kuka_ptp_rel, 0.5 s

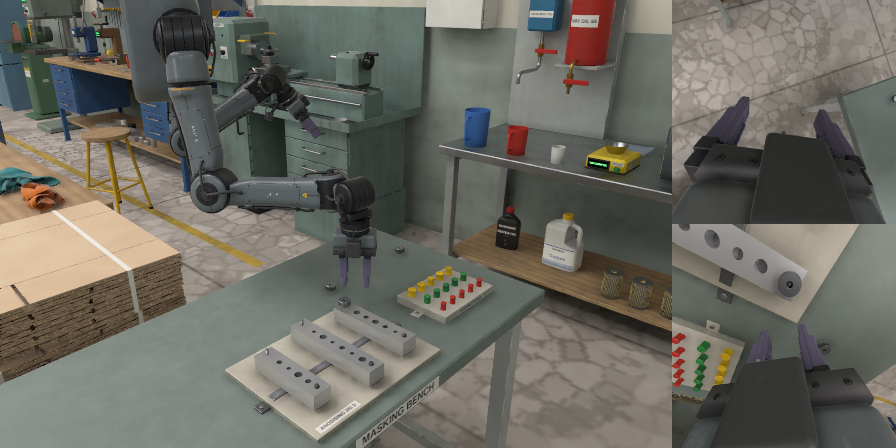R joints 0 8 27 94 42 -100 45, 354 -509 901, 0 -1 -100, -92 40 0, 40. L joints -9 -5 4 135 -45 -92 38, 430 202 1084, 57 0 -83, 0 -100 0, 94. Torso joints 577. Base. Camera 11 -1596 1526, 24 89 -39, 96 -27 -2

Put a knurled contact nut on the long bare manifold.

R: PTP_REL {A1 6.22, A2 -2.77, A3 -13.92, A4 -3.62, A5 -17.70, A6 1.54, A7 -19.15}
L: PTP_REL {A1 0.00, A2 0.04, A3 -0.04, A4 -0.01, A5 -0.01, A6 0.01, A7 0.07}
